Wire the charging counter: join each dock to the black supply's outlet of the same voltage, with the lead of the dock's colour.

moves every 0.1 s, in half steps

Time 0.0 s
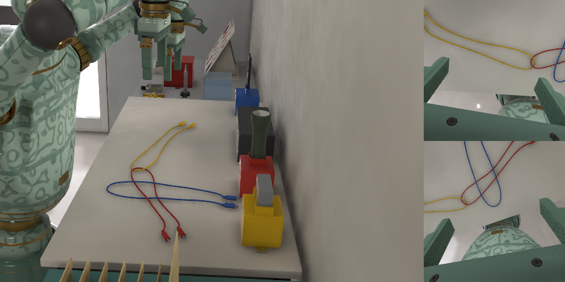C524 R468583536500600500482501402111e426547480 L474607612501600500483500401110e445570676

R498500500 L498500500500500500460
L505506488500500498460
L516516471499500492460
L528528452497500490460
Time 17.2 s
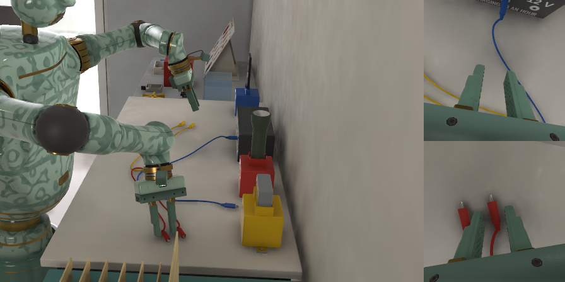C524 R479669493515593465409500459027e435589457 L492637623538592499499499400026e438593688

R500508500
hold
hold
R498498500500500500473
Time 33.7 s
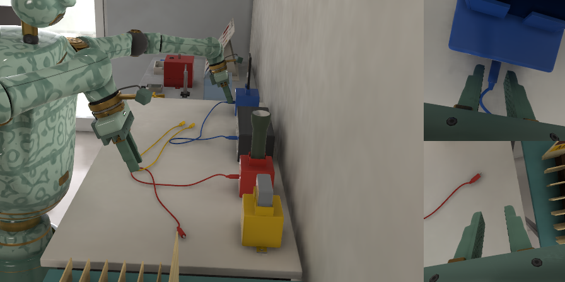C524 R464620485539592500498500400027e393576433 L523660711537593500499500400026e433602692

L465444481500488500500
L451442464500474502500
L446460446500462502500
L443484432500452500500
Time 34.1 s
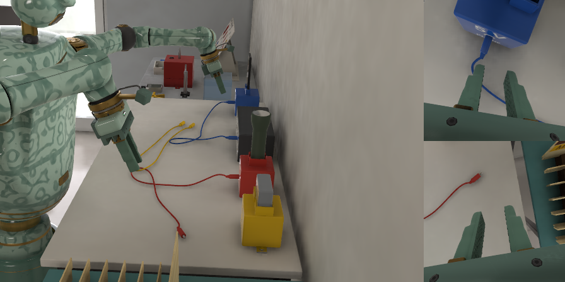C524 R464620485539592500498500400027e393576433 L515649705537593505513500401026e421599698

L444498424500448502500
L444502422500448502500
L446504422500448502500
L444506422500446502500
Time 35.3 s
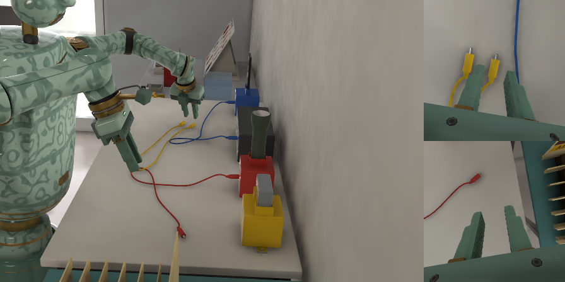C524 R464620485539592500498500400027e393576433 L487661665515593535593500462026e426602695

L498500500
L500500500500500500500
hold
hold
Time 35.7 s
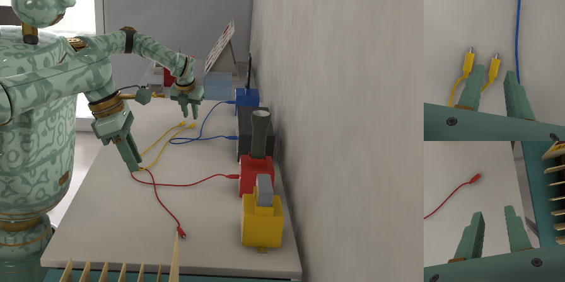C524 R464620485539592500498500400027e393576433 L487661665514593535593500463026e426601695

L502518502500502502500
L504536502500504502500
L504538502
L502528502
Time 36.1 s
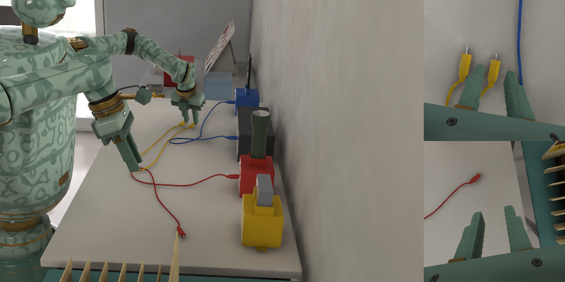C524 R464620485539592500498500400027e393576433 L488667665514593535592501461026e427602695

L500518502
L500510502
L500504500
hold
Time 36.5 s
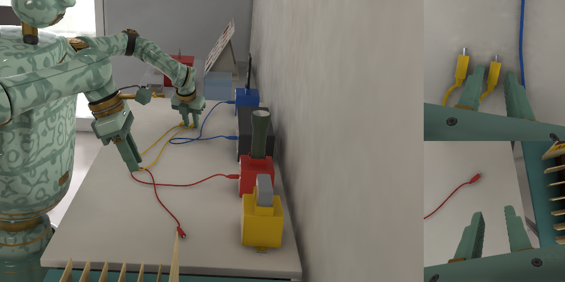C524 R464620485539592500498500400027e393576433 L488670666514593535592500461026e428603695

L498500500
L498500500500500500473
hold
hold
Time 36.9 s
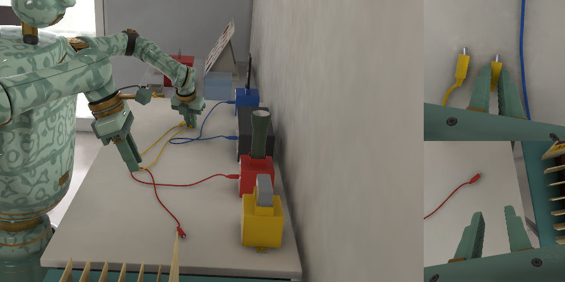C524 R464620485539592500498500400027e393576433 L488670665514593535592500461011e428603695

hold
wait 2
L500476500500504500500
L500450498500512500500
L505426488500526498500
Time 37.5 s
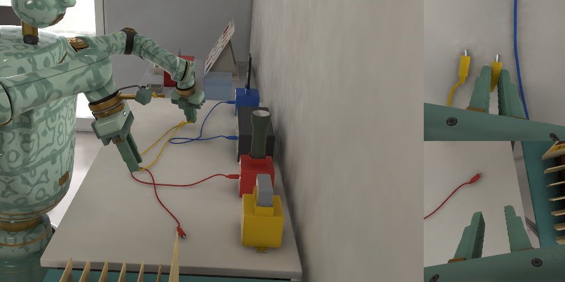C524 R464620485539592500498500400027e393576433 L488663665517593533589500455011e426602695

L514418473500540500500
L530436444500548500500
L542462417500552500500
L549484403500554500500
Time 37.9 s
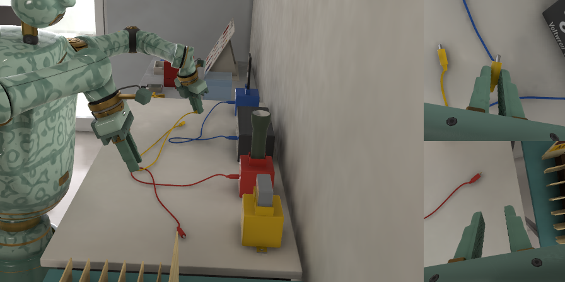C524 R464620485539592499498500400027e393576433 L495651651528593525567501425011e431600693

L552494400498554500500
L552498398498554498500
L549500401498554498500e557500456
L545498411498554498500
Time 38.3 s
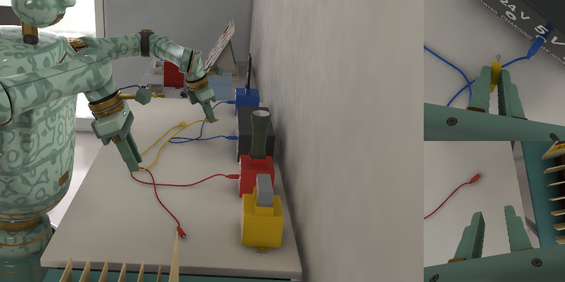C524 R464620485539592499498500400027e393576433 L506651629535593512531500405011e444600684

L538498423498552498500
L528500442498546500500
L521500461498540500500
L511500481498524498500
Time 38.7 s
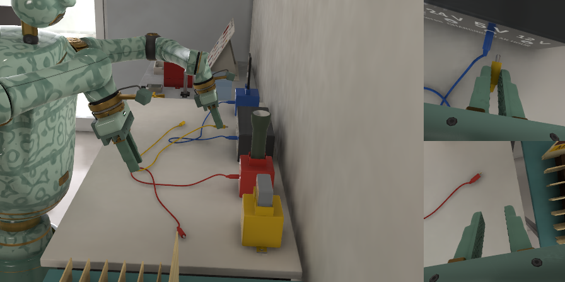C524 R464620485539592500498500400027e393576433 L512651618537593500499500400011e450602679

hold
L498498500500500500500
hold
hold
L503520482
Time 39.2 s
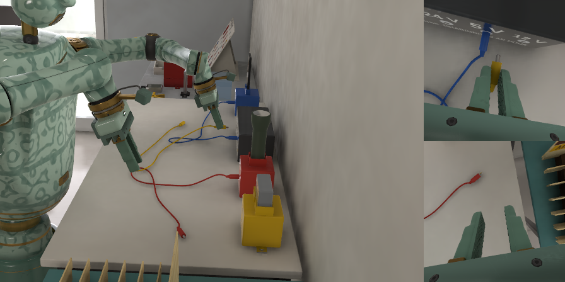C524 R464620484539592500498500400027e393576433 L512651618538593499498500400011e450602678

L507542464
L511550459
L513542463
L518526475
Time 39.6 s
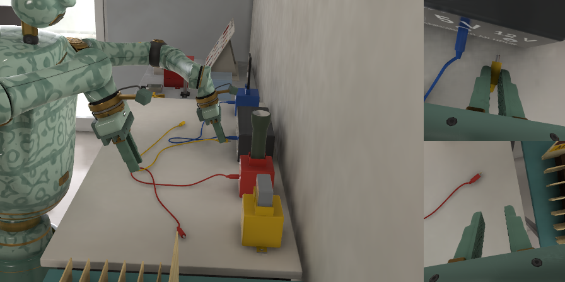C524 R464620484539592500498500400027e393576433 L515660610537593499498500400011e456607672

L521512488500500500500
L518504495
L516498499
L516496501
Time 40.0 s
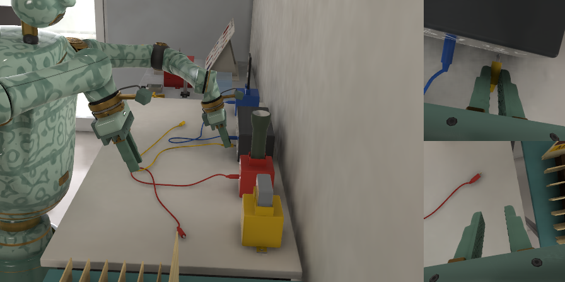C524 R464620485539592500498500400027e393576433 L519662608537593499498500400011e458608669

L516498499
L518498499
L524500502
L528500502
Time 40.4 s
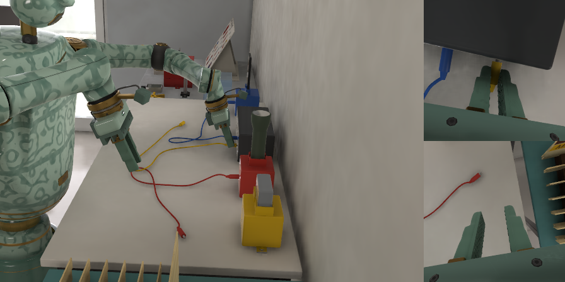C524 R463620485539592500498500400027e393576433 L521662608536593499498500400011e459608667

L530502502
L528500502
hold
hold
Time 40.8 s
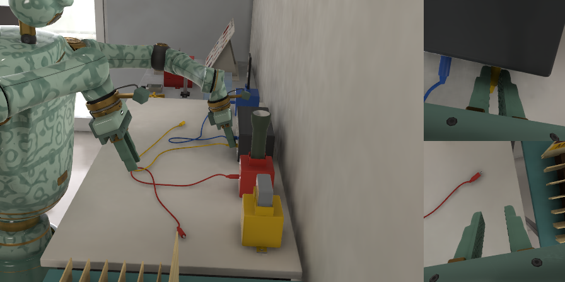C524 R463620485539592500498500400027e393576433 L522662608534594499498500400011e460608666

L524500504
L522500504
L510500503
L500500502
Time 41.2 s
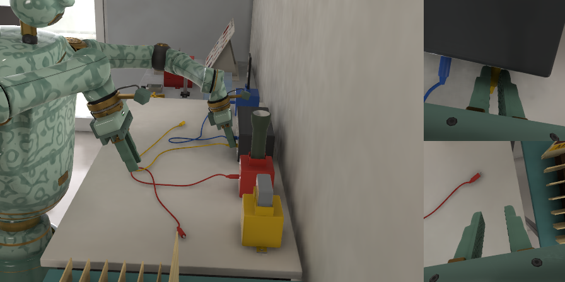C524 R464620484539592500498500400027e393576433 L522662608535593499498500400011e460608666

L498500502
hold
hold
hold
hold
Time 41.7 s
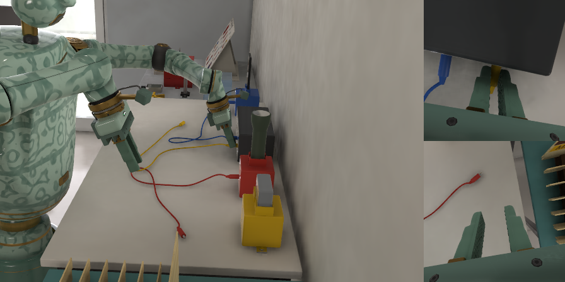C524 R464620484539592500498500400027e393576433 L522662608537593499498500400011e459608667

L498500504
hold
hold
L498500504500498500516
hold
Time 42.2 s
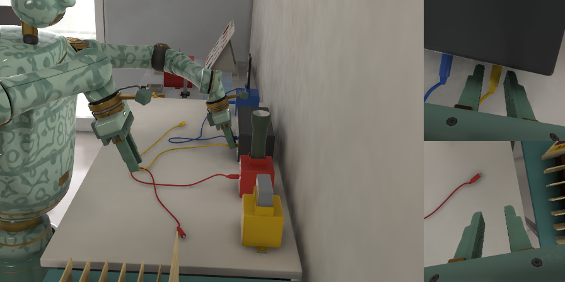C524 R464620485539592500498500400027e393576433 L522662608538593499499500400027e459608667

hold
L498498500
L494486500
L486466501
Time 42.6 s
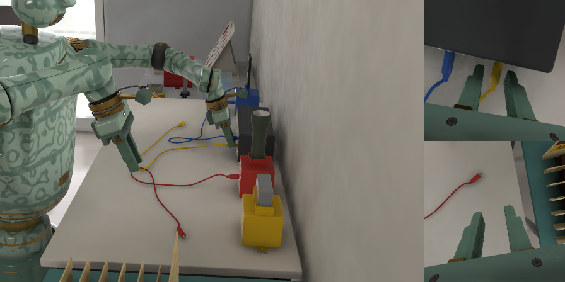C524 R464620485539592500498500400027e393576433 L521660608538593499499500400027e459608668

L472446500
L454434501
L438434501
L426442502502500500500
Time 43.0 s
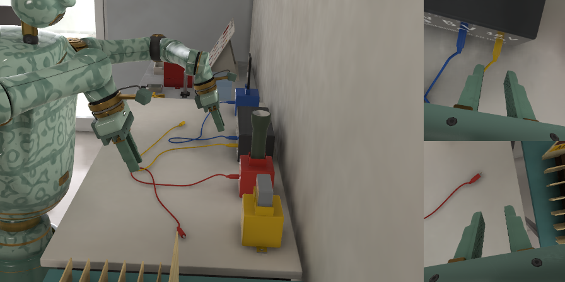C524 R464620484539592500498500400027e393576433 L511646608538592499499500400027e456601672

L418454502
L420464502
L432472503
L448480502
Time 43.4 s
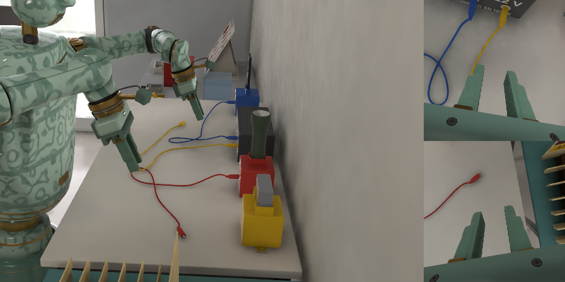C524 R464620485539592500498500400027e393576433 L495639609538592500499500400027e451596677

L466488501
hold
L496498500
hold
hold
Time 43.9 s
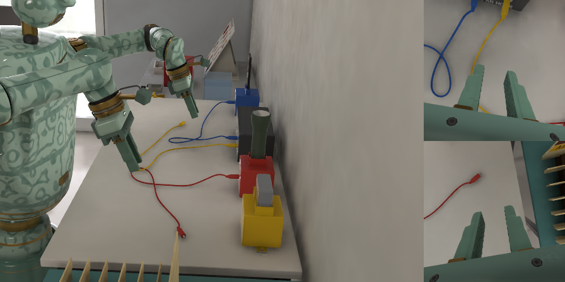C524 R464620485539592500498500400027e393576433 L492638609538593500499500400027e450594678

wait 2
L500498498
hold
L500500498
L500500500
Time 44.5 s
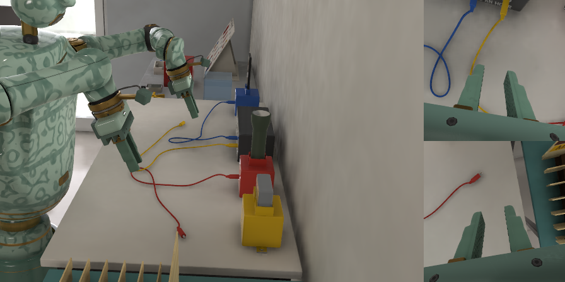C524 R464620485539592500498500400027e393576433 L492638608538593500499500400027e451594678

hold
B500499499
B501492489
B503481472
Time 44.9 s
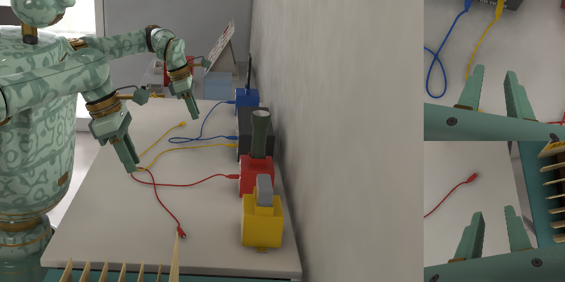C524 R462620481539592498496500400027e392576431 L493638604538593498497500400027e452594676

B504470456
B504464447
R498500496500500500500 B504465449
B504473460
